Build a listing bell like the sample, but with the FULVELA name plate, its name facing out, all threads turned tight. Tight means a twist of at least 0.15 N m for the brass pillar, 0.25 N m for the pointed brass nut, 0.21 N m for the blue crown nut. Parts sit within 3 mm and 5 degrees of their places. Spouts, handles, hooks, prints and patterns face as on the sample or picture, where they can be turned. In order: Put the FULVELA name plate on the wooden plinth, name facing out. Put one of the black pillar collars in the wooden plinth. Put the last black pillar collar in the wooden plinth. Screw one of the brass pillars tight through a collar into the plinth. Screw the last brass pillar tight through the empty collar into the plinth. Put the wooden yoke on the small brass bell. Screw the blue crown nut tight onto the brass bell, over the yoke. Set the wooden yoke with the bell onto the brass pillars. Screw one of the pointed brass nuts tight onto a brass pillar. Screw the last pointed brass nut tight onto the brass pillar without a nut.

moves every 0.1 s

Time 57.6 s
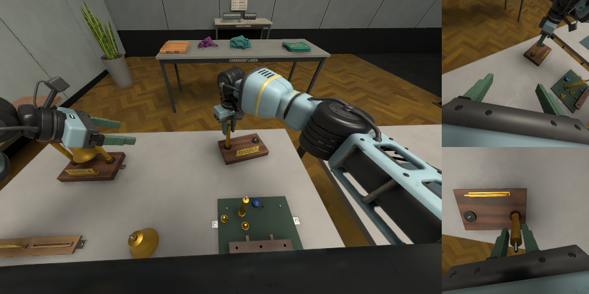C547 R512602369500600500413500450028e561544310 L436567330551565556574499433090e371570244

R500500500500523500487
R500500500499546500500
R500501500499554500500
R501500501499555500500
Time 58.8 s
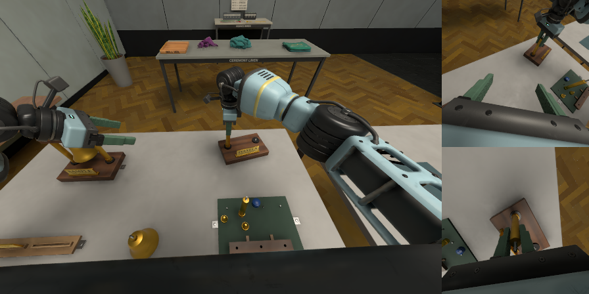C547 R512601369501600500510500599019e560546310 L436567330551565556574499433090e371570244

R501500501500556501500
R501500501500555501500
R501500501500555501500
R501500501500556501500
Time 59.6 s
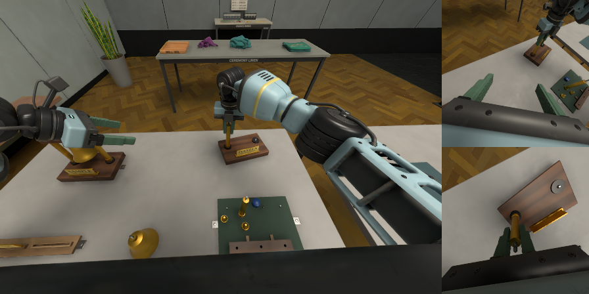C547 R512601369501600499598499480019e560547310 L436567330551565556574499433090e371570244

R501500501500540501500
R501500501500526501500
R501500501500520501500
R500500500500499500500
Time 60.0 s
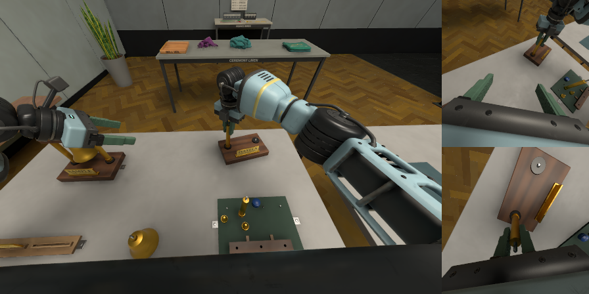C547 R512601369500600499579499438019e560548310 L436567330551565556574499433090e371570244

hold
hold
hold
hold
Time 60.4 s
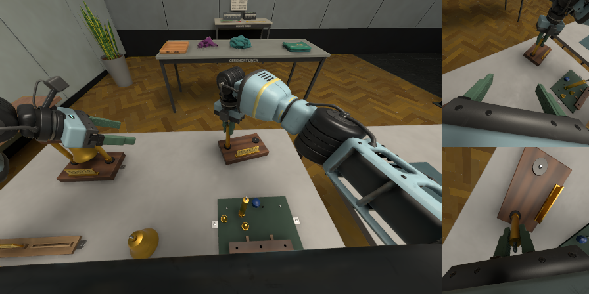C547 R511601369500600499583499444019e560548310 L436567330551565556574499433090e371570244

R500500500500502500492
R500500500500505500500
R500500500500508500500
R500500500500510500500
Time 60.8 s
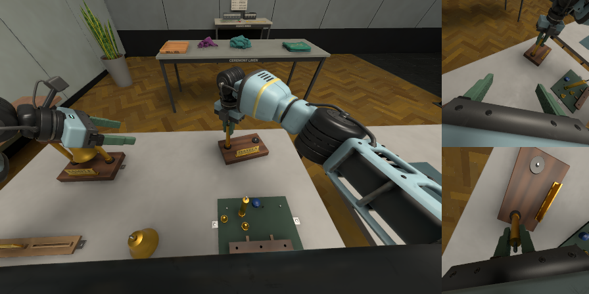C547 R511601369500600499579499438018e560548310 L436567330551565556574499433090e371570244

R500500500500497500500
hold
hold
hold
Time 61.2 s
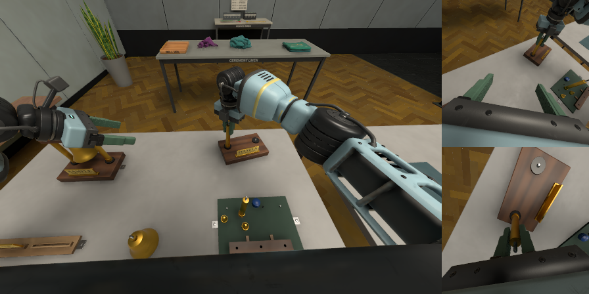C547 R511601369500600499581499441018e560548310 L436567330551565556574499433090e371570244

hold
R500500500500504500500
R500500500500507500500
R500500500500506500500
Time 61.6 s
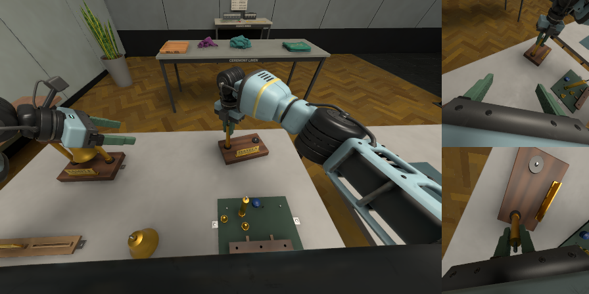C547 R511601369500600499578499438018e560548310 L436567330551565556574499433090e371570244

hold
hold
R500500500500505500500
R500500500500508500500
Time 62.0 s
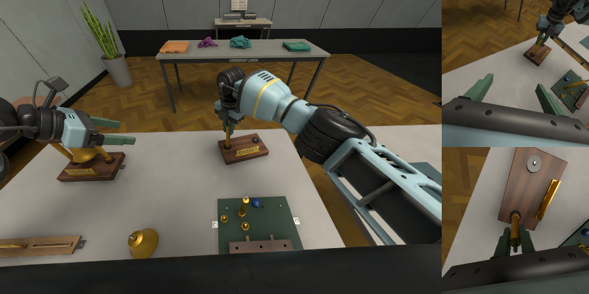C547 R511601369500600499575499434018e560548310 L436567330551565556574499433090e371570244

hold
hold
R500500500500502500512
hold
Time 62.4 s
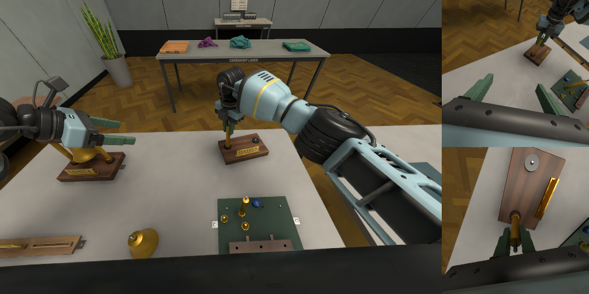C547 R512601369501600499573499432027e560548310 L436567330551565556574499433090e371570244

hold
hold
R500499500
R500492500
R500482500
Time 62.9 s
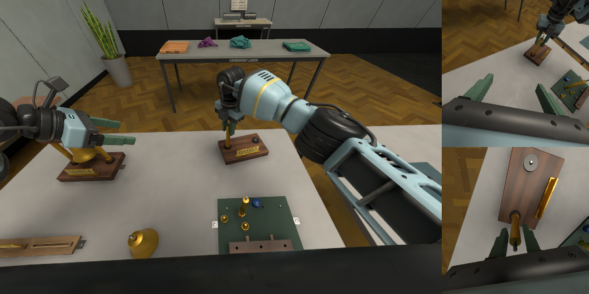C547 R511600369500600499572499431030e560547310 L436567330551565556574499433090e371570244

R499469498500498500500
R498460493500494500500
R493462479500482500500
R489470464500469500507
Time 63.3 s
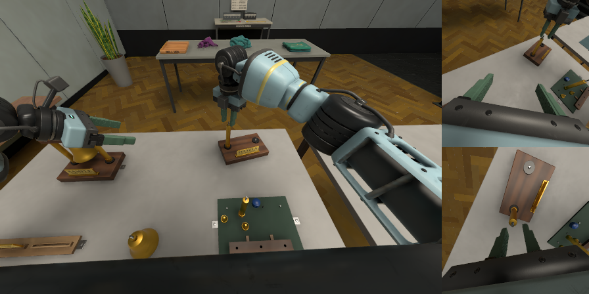C547 R510585365500600500581499441030e563540311 L436567330551565556574499433090e371570244

R486483453500460500500
R484495447499456500500e521497500
R487503446499454500500e518497500
R492504446499453500500e519493499
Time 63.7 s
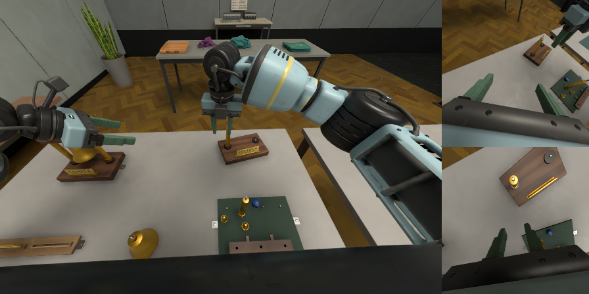C547 R505581346500600500600500492037e573539311 L436567330551565556574499433090e371570244

R499506447499453500500e520496498
R506506448499454500500
R513506449499454500500
R520506450499453500500
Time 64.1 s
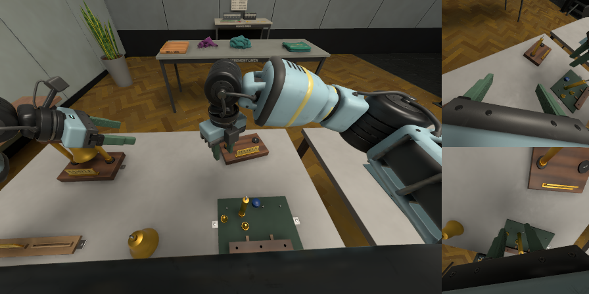C547 R507583321501600500576500565037e582539310 L436567330551565556574499433090e371570244

R525506452499454500500
R527507454499456500500
R525510460499462500500
R520511468499469500500
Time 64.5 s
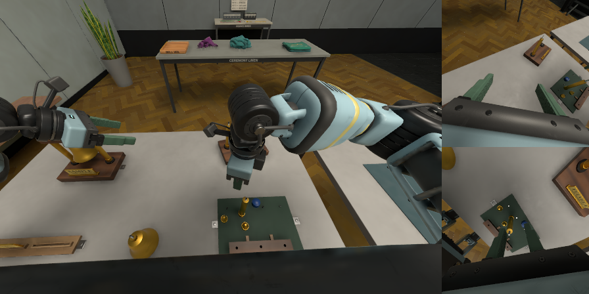C547 R517585303500600500528500596037e594542307 L436567330551565556574499433090e371570244

R513512479499479500500
R507512488499488500500
R503509495
R501504498500499499500
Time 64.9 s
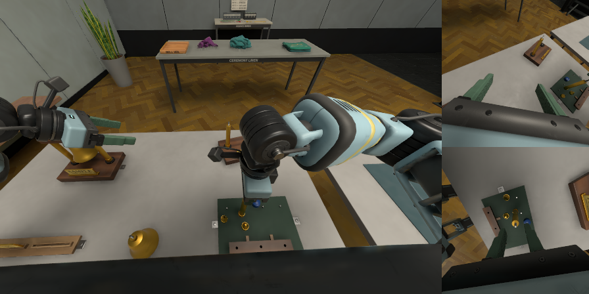C547 R523590295500600499500501600037e598546306 L436567330551565556574499433090e371570244

hold
R500500500500500500500
R500500500
hold
